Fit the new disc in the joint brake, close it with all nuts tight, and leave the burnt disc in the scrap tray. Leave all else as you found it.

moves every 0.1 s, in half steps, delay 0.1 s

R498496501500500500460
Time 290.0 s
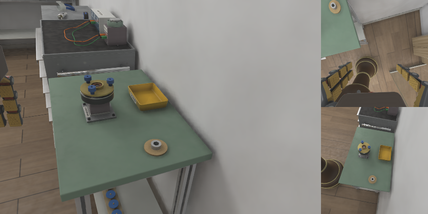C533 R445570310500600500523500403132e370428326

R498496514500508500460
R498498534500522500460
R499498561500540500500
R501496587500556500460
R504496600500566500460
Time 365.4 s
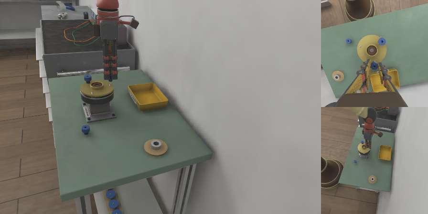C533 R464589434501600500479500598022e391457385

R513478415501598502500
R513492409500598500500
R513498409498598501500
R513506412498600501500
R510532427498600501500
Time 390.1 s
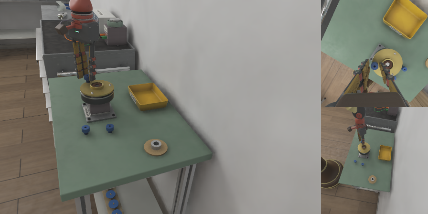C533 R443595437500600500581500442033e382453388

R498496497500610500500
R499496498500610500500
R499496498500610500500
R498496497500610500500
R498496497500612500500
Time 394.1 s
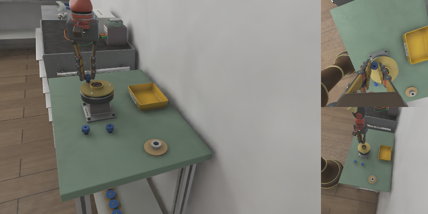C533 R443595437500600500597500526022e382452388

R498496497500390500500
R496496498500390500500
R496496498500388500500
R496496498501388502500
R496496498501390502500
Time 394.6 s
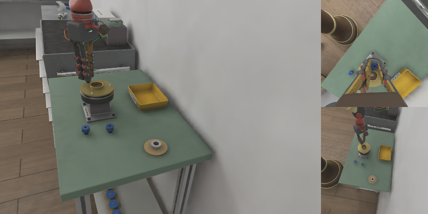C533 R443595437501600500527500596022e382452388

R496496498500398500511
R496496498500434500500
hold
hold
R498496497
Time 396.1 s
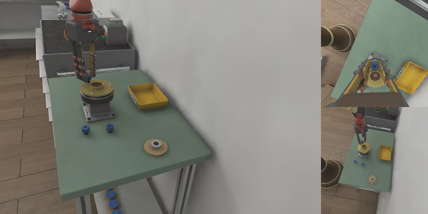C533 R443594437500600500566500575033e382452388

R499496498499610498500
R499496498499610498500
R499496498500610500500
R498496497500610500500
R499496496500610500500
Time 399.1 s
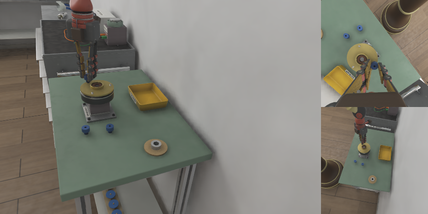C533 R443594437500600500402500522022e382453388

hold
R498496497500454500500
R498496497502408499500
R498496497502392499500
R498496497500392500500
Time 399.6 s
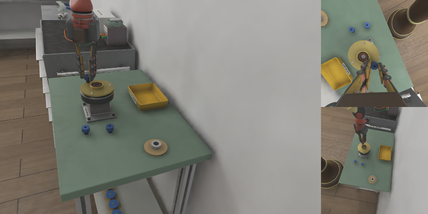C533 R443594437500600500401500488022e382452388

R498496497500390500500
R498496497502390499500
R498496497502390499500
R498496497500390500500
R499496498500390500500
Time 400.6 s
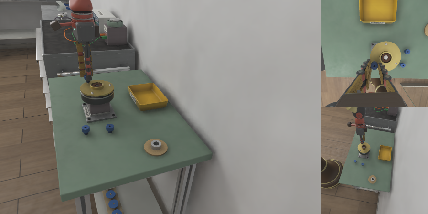C533 R443594437500600500557500418022e382452388

R496496498502390499500
R496496498501390502500
R496496498501390502500
R496496498500390500500
R496496498500390500500
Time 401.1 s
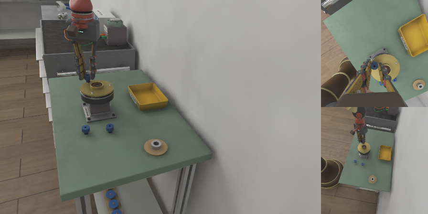C533 R443594437500600500600500496022e382452388

R496496498501390502500
R496496498501390502500
R496496498500390500500
R496496498500390500500
R498494497500390500500
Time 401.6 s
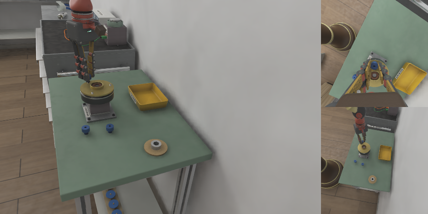C533 R443594437500600500546500589022e382452388

R498494497501390502500
R498492497501398502500
R496494495500436500500
R498494497500476500500
R498496497
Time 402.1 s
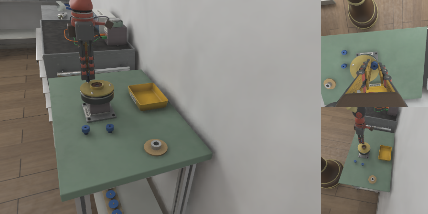C533 R443594437500600500459500591022e382452388

hold
hold
hold
R498476497500520500500
R493456498500544500500
R476450498502568499500
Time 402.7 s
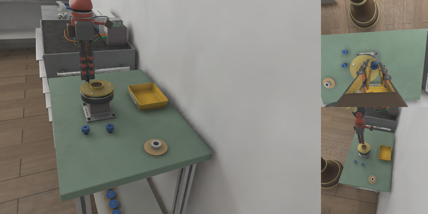C533 R443593437500600500459500591022e382451387

R450460498500588500500
R434476500498596501500
R428492502498596501500
R433518498498596501500
R443538498500598500500
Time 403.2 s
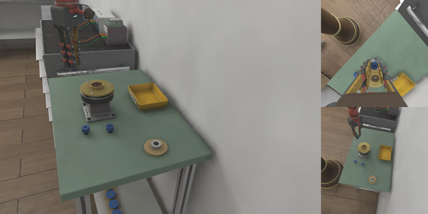C533 R430584437500600500540500592022e372443385

R463554498501598502500
R478564497501598502500
R490570497500598500500
R495570496500598500500
R495570496502598499500
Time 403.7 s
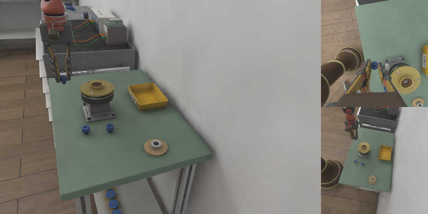C533 R421600437500600499597500524022e373449390

R498566497502594499500
R498558497502582499500
R499548498502566499500
R499534498500538497500
R498520497
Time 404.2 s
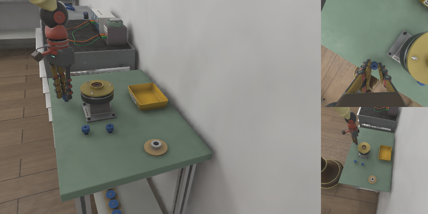C533 R421617437500600500588500452022e379461396

R498506497500502500500
hold
hold
R498498497500500500516
hold
hold
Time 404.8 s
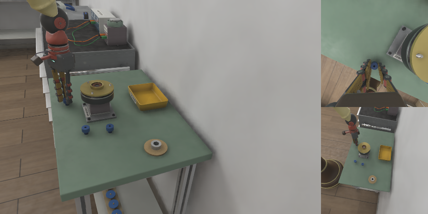C533 R421621437500600500582500442022e380463397

hold
hold
hold
R499496498
hold
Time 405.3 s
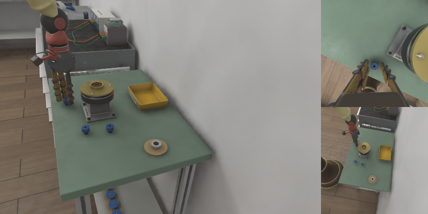C533 R421622437500600500582500442038e380463397

hold
R499472498500502500500
R499444498502506499519
R500414497502520499500
R501398494500532500500
R515388493498538501500
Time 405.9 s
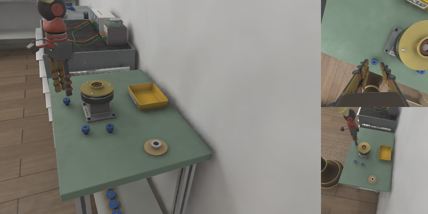C533 R421609437501600500575500434038e376456393

R531396491500540503500
R561424484500540503500
R589456478498540501500
R606482474500540500500
R605498473500538500500
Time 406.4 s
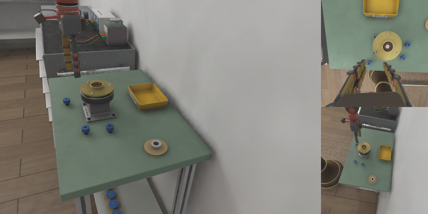C533 R434589434500600500550500413057e376446385

R580520476499532498500
R551536484499524498500
R520540490
R504528495
R498514497500500497500
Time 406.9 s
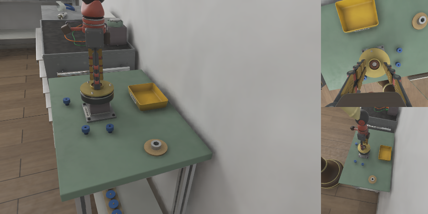C533 R453596430499600500526500404057e388455385

hold
hold
hold
R499496498500500500460
R499496498500500500460
R498496497502500499460
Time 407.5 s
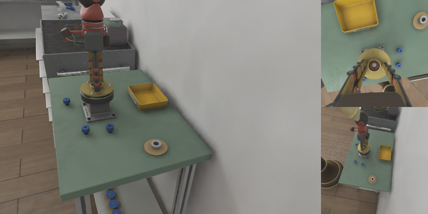C533 R453598430500600500526500403057e389456385

R498496497
hold
R499496498500500500460
R499498498500500500460
R499498498500500500490
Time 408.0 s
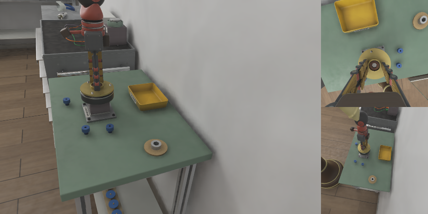C533 R453598430500600500526500403045e388456385

R499498498500500500490
R498498497500500500490
hold
hold
hold
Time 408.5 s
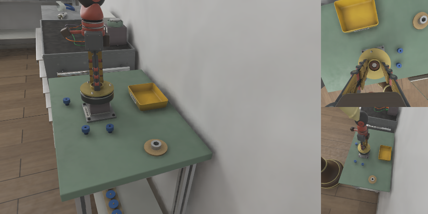C533 R453598430500600500526500403044e388456385

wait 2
R499484498
R497468500
R495444504
R487436513
R468448544
R450472576
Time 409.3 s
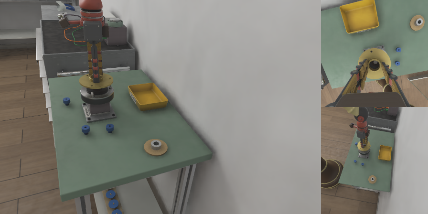C533 R452591431500600500526500403044e385451384

R443486594
R442494595
R442506589
R448518577
R463552551
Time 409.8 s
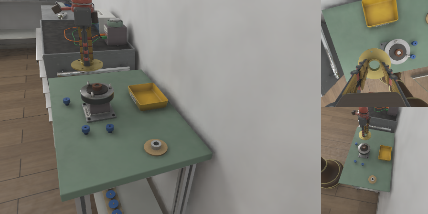C533 R439587453500600499526499403044e377453396

R481586525
R492608506
R500604500
R499588496
R498566494
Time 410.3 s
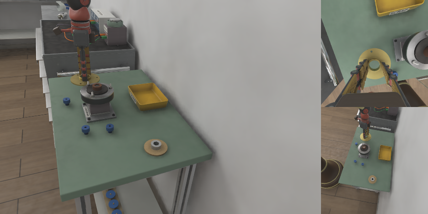C533 R432611464500600499526500403044e381468406

R496542495
R499522496
R499506496
hold
hold
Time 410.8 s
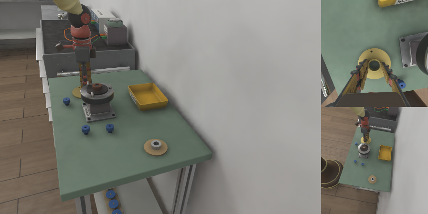C533 R432623463500600500526500403044e383476408

R499496498500500500513
hold
hold
hold
hold
hold
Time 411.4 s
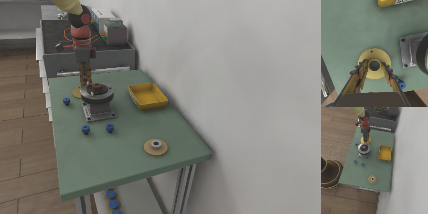C533 R432623464500600500526500403050e383476408

hold
hold
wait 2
R498474497
R498448497500500500487
R500416497
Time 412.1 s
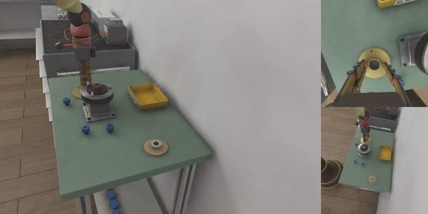C533 R432620464500600500526500403057e383475408

R500398493
R503390488
R510396477
R528416454
R542440430
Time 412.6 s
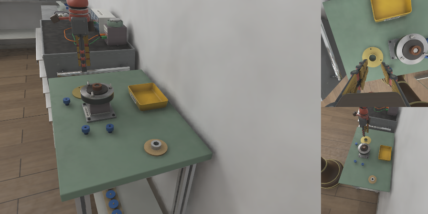C533 R433596461501600501526500403044e378458400

R552470413
R555488407
R553502404
R550508411
R536526435
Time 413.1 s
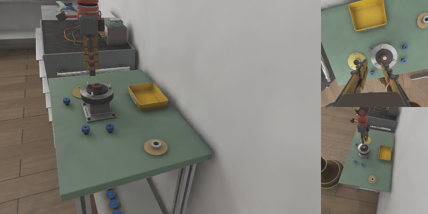C533 R449589437500600501526501403044e383452388

R519544463
R505544484
R501532494
R498514497
hold
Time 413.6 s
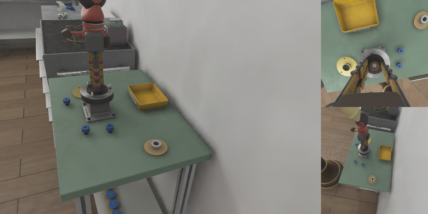C533 R453600430499600500526500403044e389457385

hold
hold
R499496498500500500460
R500496500500500500460
R499496498502500499460
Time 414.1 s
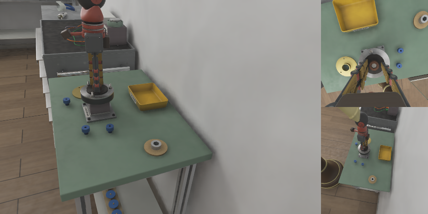C533 R453599430500600500526500403044e389457385

hold
R498496497500500500500
R499496498500500500460
R499496498500500500464
hold
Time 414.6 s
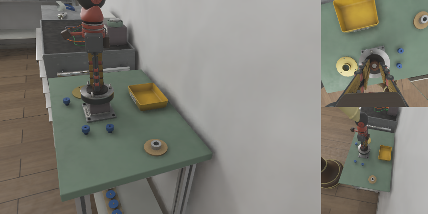C533 R453599430500600500526500403031e389457385

hold
hold
hold
hold
R498482497
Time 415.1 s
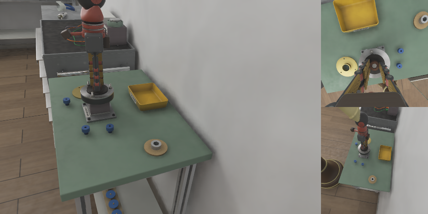C533 R453599430500600500526500403030e389457385

R498466497
R499448498
R504444502
R533450520
R563466540
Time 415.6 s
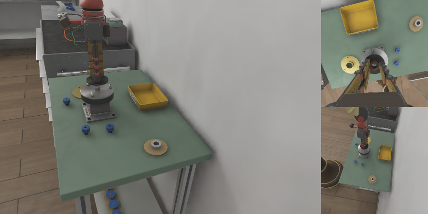C533 R454589431500600500526500403030e386452383

R583484552
R585496556
R584498554
R581494554
R576498550
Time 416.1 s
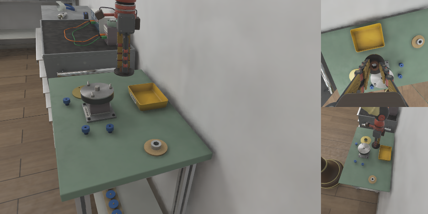C533 R477587446499600499526499403030e397467391

R575506548
R560522539
R543536527
R534542522
R524554515
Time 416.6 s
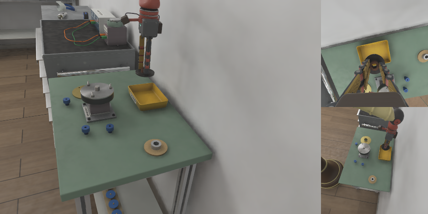C533 R493593457499600499526500403030e408493398

R512576506
R503578500
R498558497
R494528495
R488508491
